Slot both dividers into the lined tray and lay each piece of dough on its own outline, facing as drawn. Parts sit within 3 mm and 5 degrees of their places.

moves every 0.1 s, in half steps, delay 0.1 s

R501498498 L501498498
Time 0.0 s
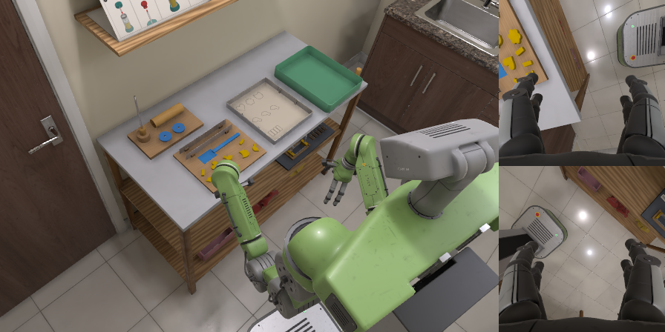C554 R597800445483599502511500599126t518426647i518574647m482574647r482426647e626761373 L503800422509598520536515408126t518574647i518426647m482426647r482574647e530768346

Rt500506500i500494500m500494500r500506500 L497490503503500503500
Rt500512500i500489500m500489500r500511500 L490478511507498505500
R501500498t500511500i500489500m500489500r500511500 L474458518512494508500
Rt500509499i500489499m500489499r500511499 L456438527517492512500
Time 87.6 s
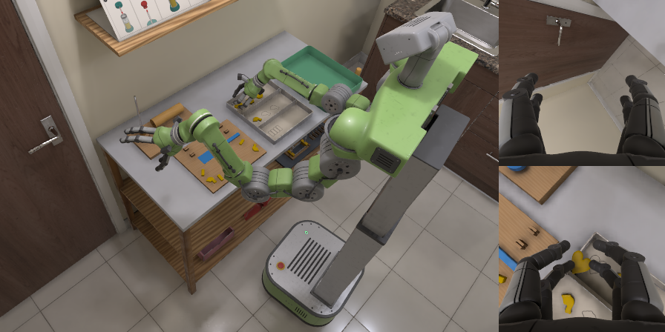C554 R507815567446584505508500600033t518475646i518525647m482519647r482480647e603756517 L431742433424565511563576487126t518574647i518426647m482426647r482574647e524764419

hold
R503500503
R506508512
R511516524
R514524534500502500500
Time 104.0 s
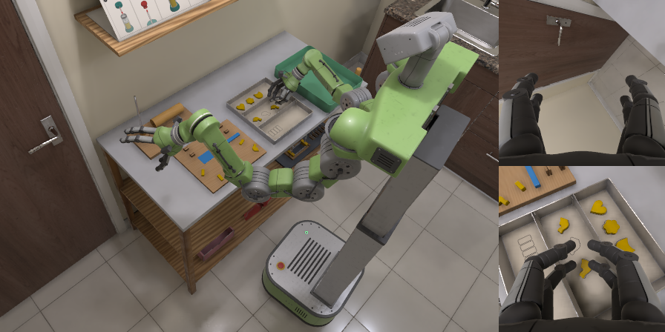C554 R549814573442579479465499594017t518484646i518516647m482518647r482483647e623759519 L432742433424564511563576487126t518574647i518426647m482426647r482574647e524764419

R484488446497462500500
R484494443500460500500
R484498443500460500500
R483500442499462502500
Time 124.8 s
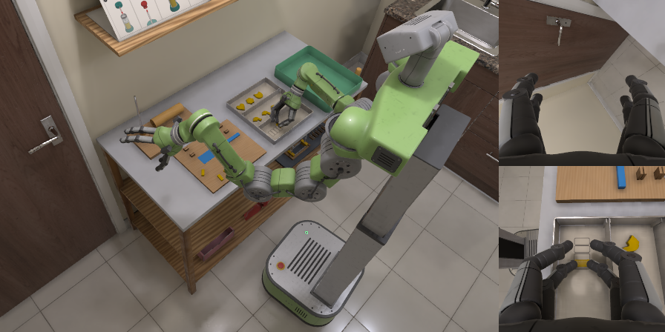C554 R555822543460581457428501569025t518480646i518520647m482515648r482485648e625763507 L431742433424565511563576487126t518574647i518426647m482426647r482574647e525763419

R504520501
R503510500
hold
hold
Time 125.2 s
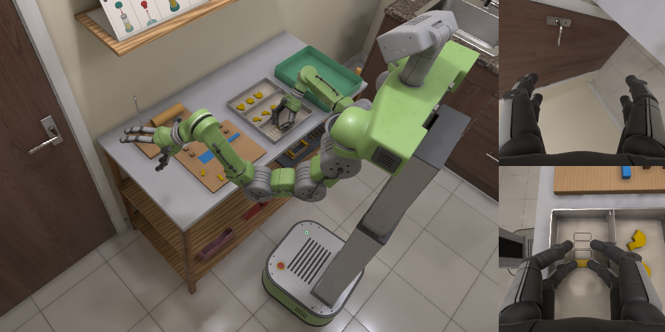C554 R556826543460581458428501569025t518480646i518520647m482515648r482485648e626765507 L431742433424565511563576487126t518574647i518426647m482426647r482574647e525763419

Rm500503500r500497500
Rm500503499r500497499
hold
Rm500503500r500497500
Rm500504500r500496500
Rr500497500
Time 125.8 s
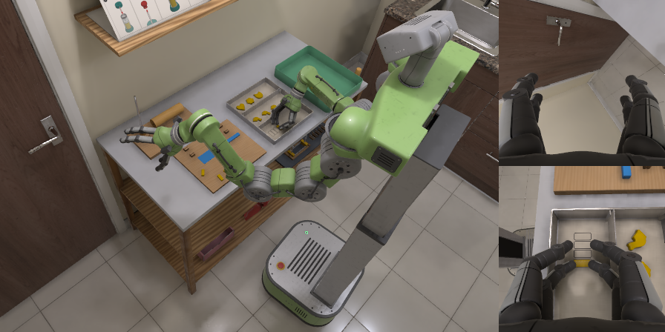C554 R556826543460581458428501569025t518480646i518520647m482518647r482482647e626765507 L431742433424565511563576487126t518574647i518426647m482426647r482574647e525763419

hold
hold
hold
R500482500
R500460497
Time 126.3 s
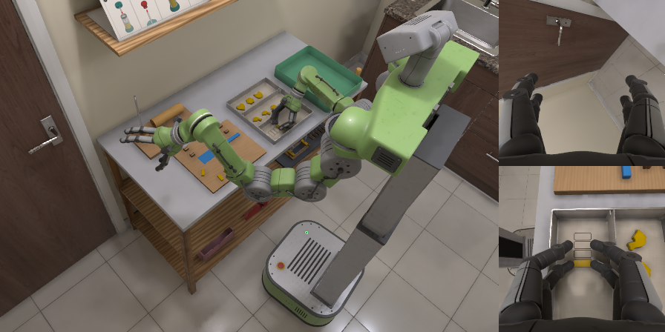C554 R556826543460581458428501569025t518480646i518520647m482521647r482479647e626765507 L431742433424565511563576487126t518574647i518426647m482426647r482574647e525763419

R489440488
R475436474500502500500
R451450455
R431474439499504502500
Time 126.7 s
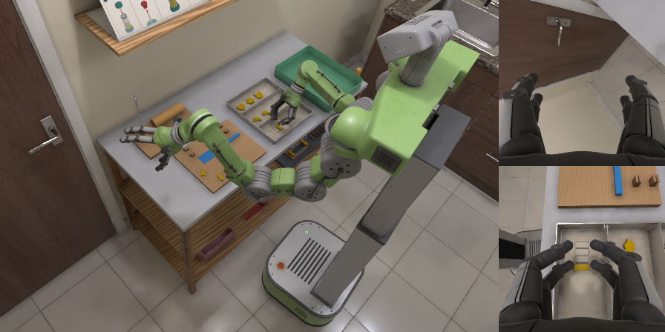C554 R553815541459581458429500570025t518480646i518520647m482521647r482479647e626761506 L431742433424564511563576487126t518574647i518426647m482426647r482574647e525763419

R425490427
R426496422497504503500
R430500418497504503500
R433500417499506502500e485514483 Le500498500
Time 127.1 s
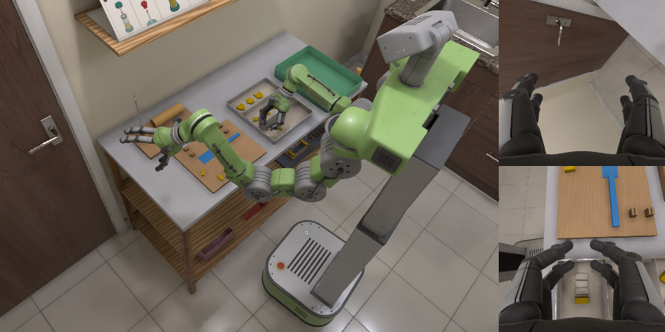C554 R538812527458581459430500571025t518480646i518520647m482521647r482479647e623760502 L431742433424565511563576487126t518574647i518426647m482426647r482574647e525763419

R437498416499506502500
R440498412
R441498411497504503500
R439498410497506503500
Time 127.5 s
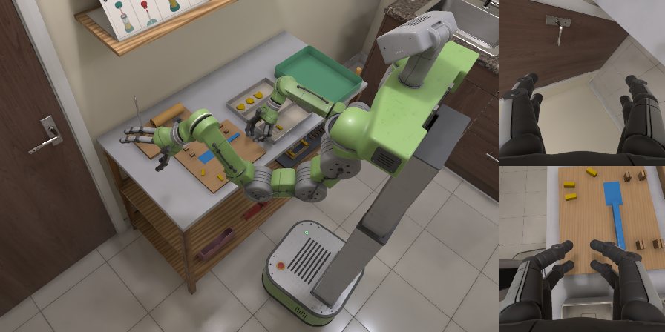C554 R524812509457581460432501574025t518480646i518520647m482521647r482479647e620762499 L431742433424565511563576487126t518574647i518426647m482426647r482574647e525763419

R437500413
R434500416500504503500
R432502419500506503500
R432504422
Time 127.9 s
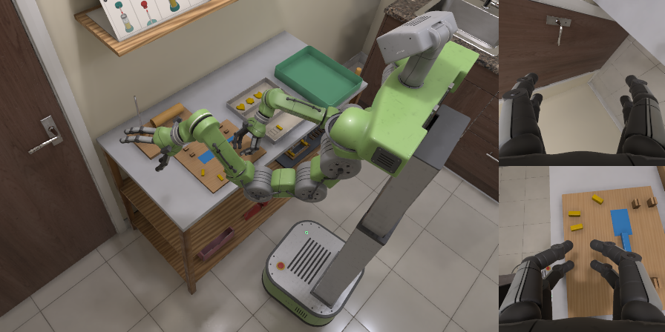C554 R510812491455580460435501576025t518480646i518520647m482521647r482479647e613762496 L431742432424565511563576487126t518574647i518426647m482426647r482574647e525763419

R438508427497504503500
R445510435497504503500
R454514445500504503500
R464514455
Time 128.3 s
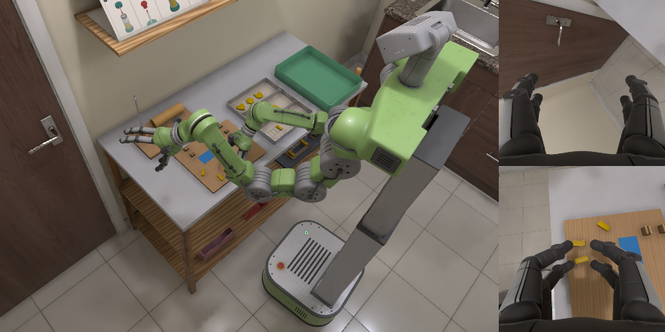C554 R497814476453579461437501578025t518480646i518520647m482521647r482479647e603761492 L431742432424565511563576487126t518574647i518426647m482426647r482574647e525763419

R474512466500502503500
R482508478499502502500
R490504490
hold
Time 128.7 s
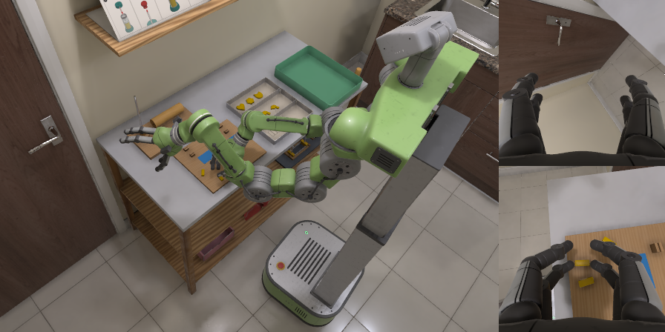C554 R490816468452579462438500579025t518480646i518520647m482521647r482479647e598761490 L431742432424565511563576487126t518574647i518426647m482426647r482574647e525763419

hold
R504498501
hold
hold
R504510501
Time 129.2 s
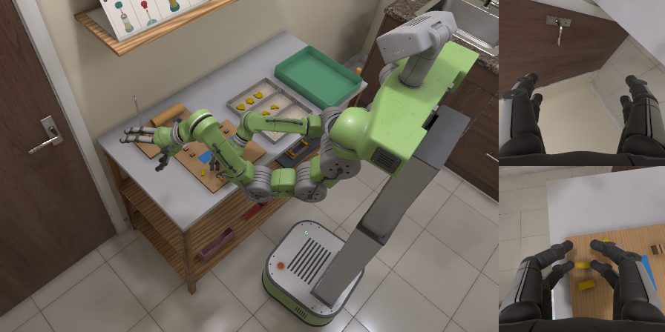C554 R490817467452579462438500579025t518480646i518520647m482521647r482479647e597761490 L431742433424565511563576487126t518574647i518426647m482426647r482574647e525763419

R506522502
R506526502
R504522501
R504518501
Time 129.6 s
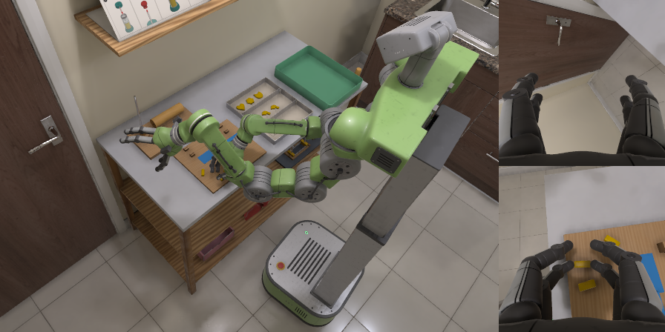C554 R490821468452579462438500579025t518480646i518520647m482521647r482479647e597762490 L431742432424565511563576487126t518574647i518426647m482426647r482574647e525763419

R504512501
hold
R503500500
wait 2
Rm500497501r500503501
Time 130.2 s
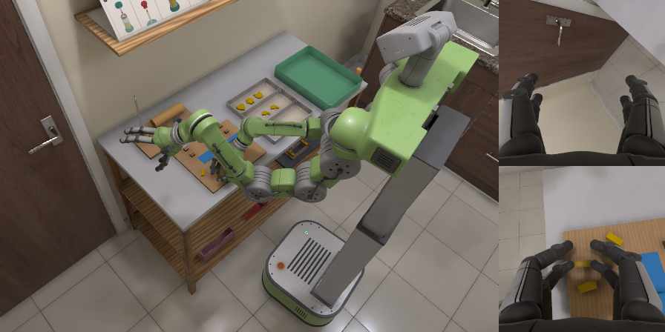C554 R490824468452579462438500579025t518480646i518520647m482521647r482479647e597763490 L431742432424565511563576487126t518574647i518426647m482426647r482574647e525763419

hold
Rm500496500r500504500
Rm500495499r500505499
Rm500495499r500505499
Rm500495499r500504499
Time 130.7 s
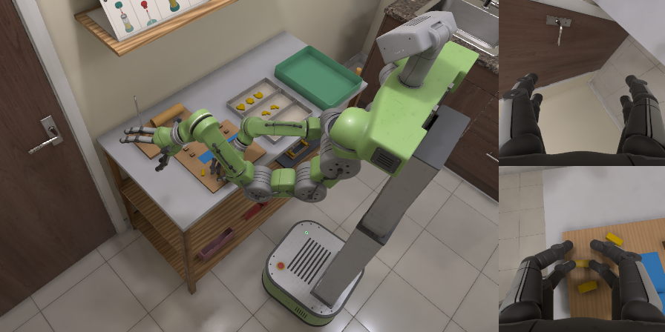C554 R490824468452579462438500579025t518480646i518520647m482518647r482483647e597763490 L431742432424565511563576487126t518574647i518426647m482426647r482574647e525763419

Rr500505499
Rm500495499
Rr500506499
Rm500494498r500506498
Rm500493498r500507498
hold
R502498501
R502490501
R503482500
R504466501
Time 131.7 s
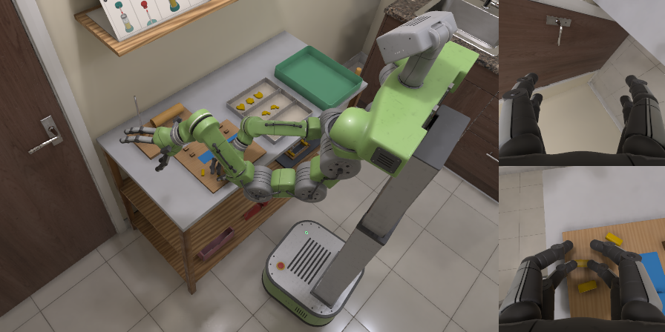C554 R490823468452579462438500579025t518480646i518520647m482516647r482484648e597763490 L431742432424565511563576487126t518574647i518426647m482426647r482574647e525763419

R509456508
R526450529500498500500
R547454551500496500500
R564472570500496500500
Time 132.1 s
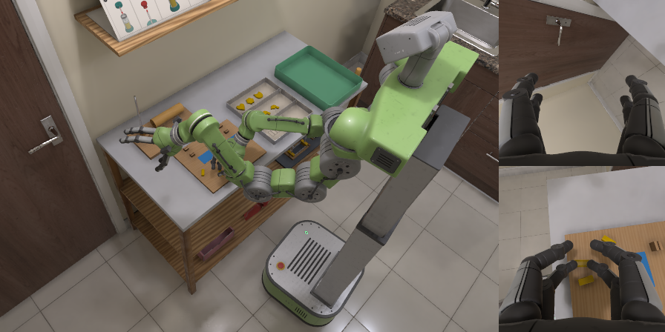C554 R492815470452579462438500579025t518480646i518520647m482516647r482485647e600761491 L431742432424565511563576487126t518574647i518426647m482426647r482574647e525763419

R573492582500494500500
R576502587500494500500
R576504587500494500500
R574506586500494500500
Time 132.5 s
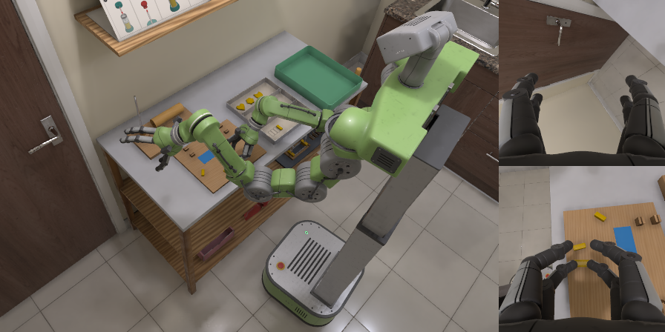C554 R506812486453579460435500576025t518480646i518520647m482516647r482485647e611762495 L432742433424565511563576487126t518574647i518426647m482426647r482574647e525763419

R573506588500494500500
R571504591501494498500
R568504591501494498500
R568506591
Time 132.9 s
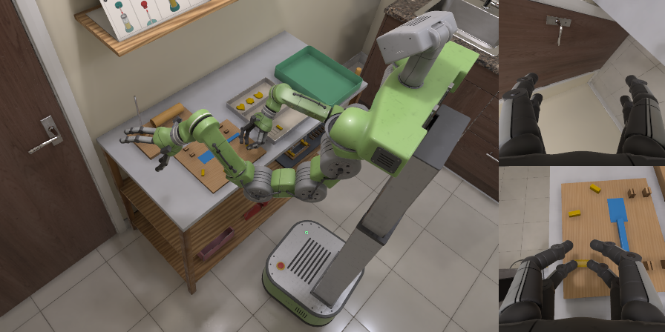C554 R521813504454578458433499574025t518480646i518520647m482516647r482485647e620763498 L431742432424565511563576487126t518574647i518426647m482426647r482574647e525763419

R572506589500496500500
R571504581500494500500
R566504571
R559504558501496498500
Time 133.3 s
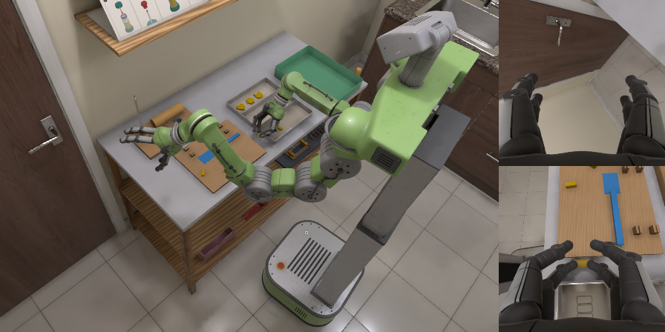C554 R535813522455578457430499571025t518480646i518520647m482516647r482485647e624762501 L431742433424565511563576487126t518574647i518426647m482426647r482574647e525763419

R552502544
R540502533
R530502524498498499500
R516500513
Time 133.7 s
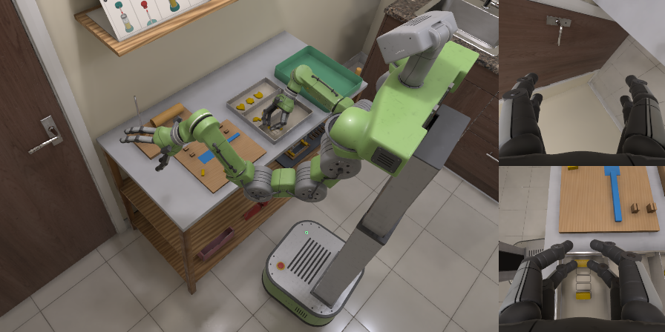C554 R545814532456579456429499570025t518480646i518520647m482516647r482485647e626761503 L431742433424565511563576487126t518574647i518426647m482426647r482574647e525763419

hold
R503500500
hold
hold
hold
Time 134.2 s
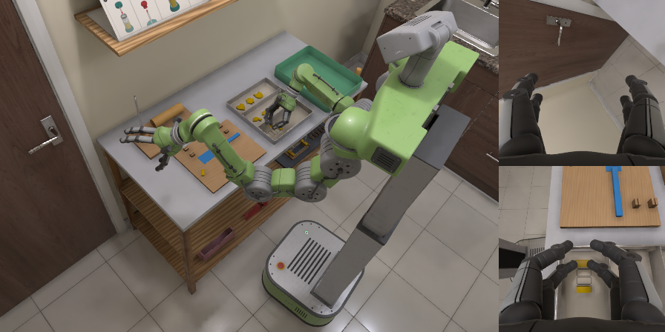C554 R547814533457578455428500570025t518480646i518520647m482516647r482485647e625761504 L431742433424565511563576487126t518574647i518426647m482426647r482574647e525763419

R510506510
R519516521
R526526529503498500500e498516512 Le499498502
R527530530
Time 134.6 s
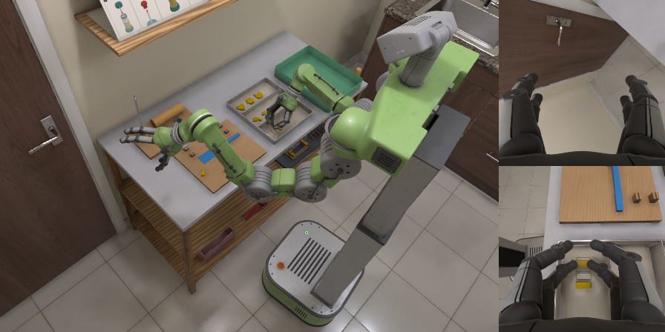C554 R549817536457578455428500570025t518480646i518520647m482516647r482485647e625761504 L431742433424565511563576487126t518574647i518426647m482426647r482574647e525763419

R522534523
R516532515500500500500
R509528505
R504520501
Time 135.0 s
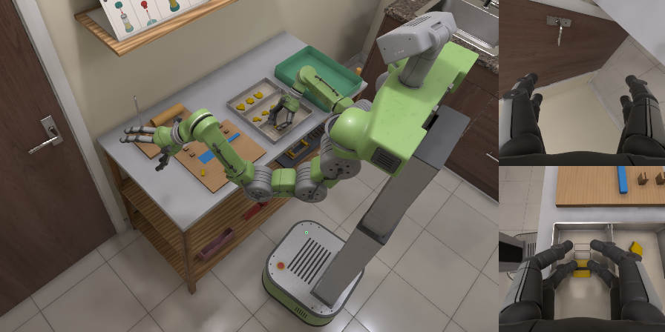C554 R553824540458579456428500569025t518480646i518520647m482516647r482485647e625765506 L431742433424564511563576487126t518574647i518426647m482426647r482574647e525763419

hold
hold
R503500500
hold
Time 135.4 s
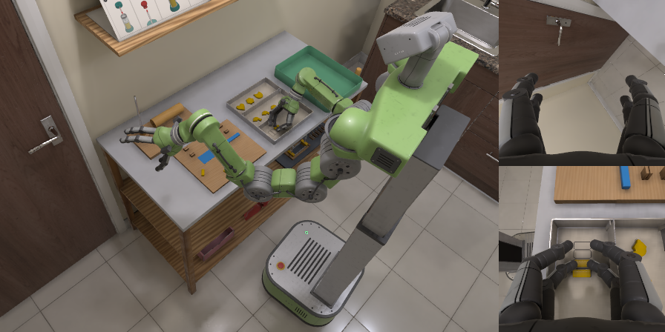C554 R553826540458579456428500569025t518480646i518520647m482516647r482485647e625766507 L431742433424565511563576487126t518574647i518426647m482426647r482574647e525763419

Rm500504500r500496500
Rm500503499r500497499
hold
Rm500504500r500496500
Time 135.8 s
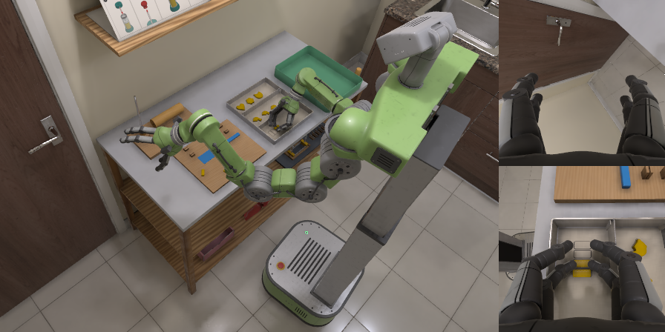C554 R553826540458579456428500569025t518480646i518520647m482518647r482483647e625766507 L431742433424565511563576487126t518574647i518426647m482426647r482574647e525763419

hold
hold
hold
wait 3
R501480498
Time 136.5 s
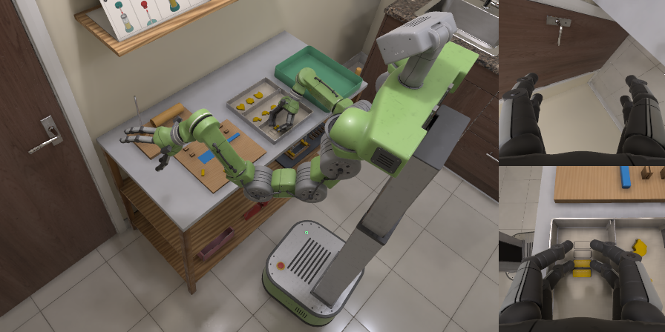C554 R553826540458579456428500569025t518480646i518520647m482521647r482480647e625766507 L431742433424565511563576487126t518574647i518426647m482426647r482574647e525763419

R500460497
R492442488
R480436474500498500500
R459450452500496500500
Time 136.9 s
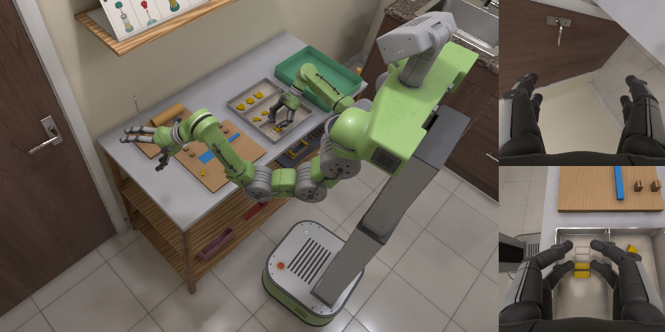C554 R552817539458579456428500569025t518480646i518520647m482521647r482480647e626763506 L431742433424565511563576487126t518574647i518426647m482426647r482574647e525763419

R442470432500496500500
R435488422500496500500
R433496420500496500500
R433498420500496500500
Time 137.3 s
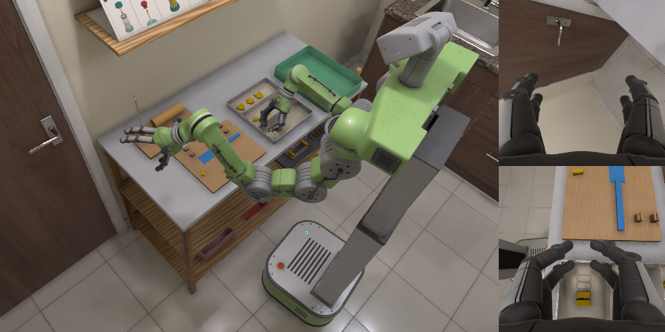C554 R540812525460580455426500567025t518480646i518520647m482521647r482480647e624761503 L431742433424565511563576487126t518574647i518426647m482426647r482574647e525763419

R433498420500496500500
R435500419500496500500
R435500419500496500500
R433498420
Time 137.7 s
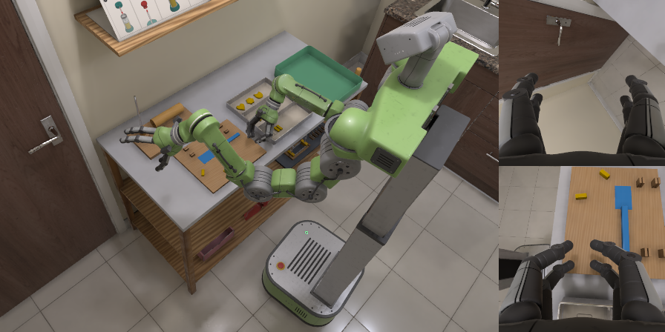C554 R525812508462580454424500565025t518480646i518520647m482521647r482480647e618761500 L431742433424565511563576487126t518574647i518426647m482426647r482574647e525763419

R433498420500496500500
R433502420
R434504423500496503500
R441508429
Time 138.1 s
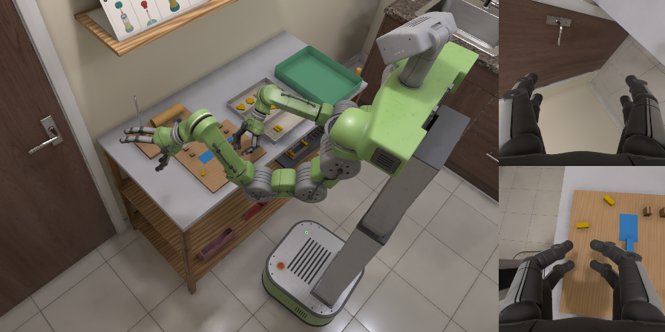C554 R511812491464581454422501562025t518480646i518520647m482521647r482480647e609760499 L431742433424565511563576487126t518574647i518426647m482426647r482574647e525763419

R448510437502498501500
R458514448500498500500
R464512458
R476512470
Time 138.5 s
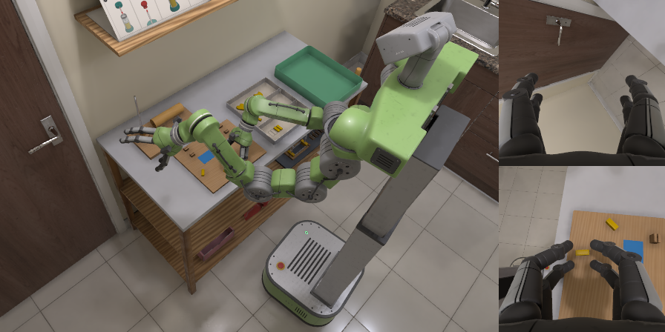C554 R500815479465581453421501561025t518480646i518520647m482521647r482479647e599759496 L431742432424565511563576487126t518574647i518426647m482426647r482574647e525763419

R484508479502498501500
R493504489
hold
R503498500
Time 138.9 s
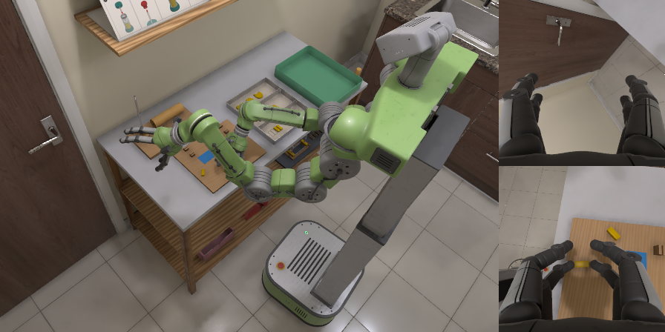C554 R496817475465581453420500560025t518480646i518520647m482521647r482479647e595759494 L431742432424565511563576487126t518574647i518426647m482426647r482574647e525763419

hold
R503500500
R504512501
R506522502499502502500
R506526502
R504524501
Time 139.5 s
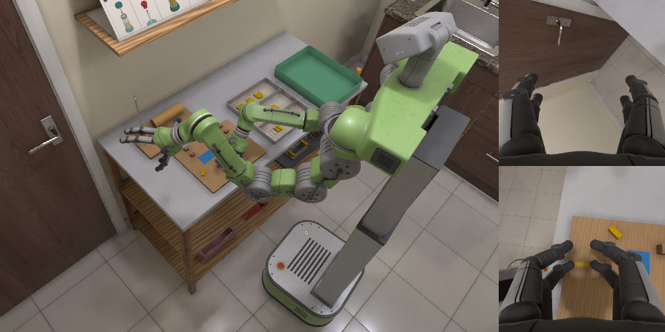C554 R497819475464581453420500560025t518480646i518520647m482521647r482479647e595760494 L431742432424565511563576487126t518574647i518426647m482426647r482574647e525763419

R503520500
R503512500
hold
hold
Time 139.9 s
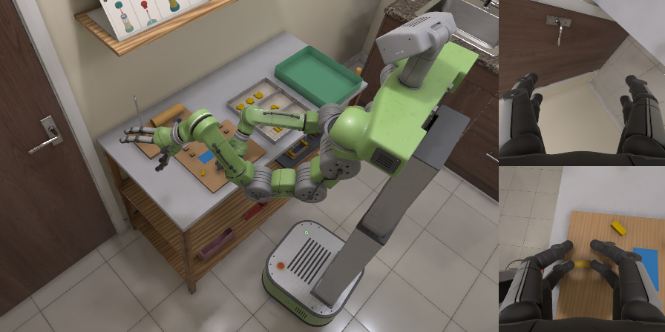C554 R497824475464581453421500561025t518480646i518520647m482521647r482479647e595762494 L431742433424565511563576487126t518574647i518426647m482426647r482574647e525763419

hold
Rm500496500r500504500
hold
hold
Rm500496500r500504500
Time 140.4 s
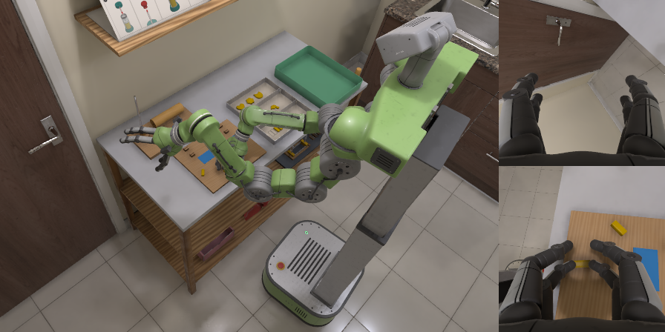C554 R497824475464581453421500561025t518480646i518520647m482518647r482482647e595762494 L431742433424565511563576487126t518574647i518426647m482426647r482574647e525763419

Rm500496500r500504500
Rm500495499r500505499
Rm500494499r500506499
Rm500493498r500507498
hold
R503500500
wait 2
R504492501
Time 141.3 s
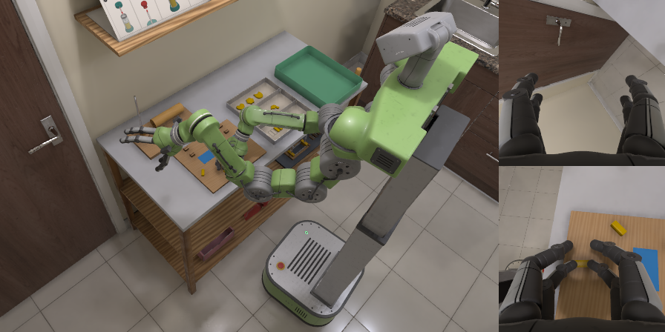C554 R497823475464581453421500561025t518480646i518520647m482516648r482484648e595762494 L431742432424565511563576487126t518574647i518426647m482426647r482574647e525763419

R504482501
R503466503
R508458506
R525452526
